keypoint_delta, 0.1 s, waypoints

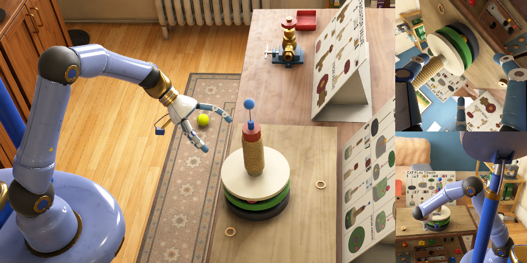R -113 1142 1087, 62 67 -41, 18 38 91, 130, tips 0 -73 147, 64 36 147, -63 36 147. Base. Camera 1311, -9 71 70, 99 13 0

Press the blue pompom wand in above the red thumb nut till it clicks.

done
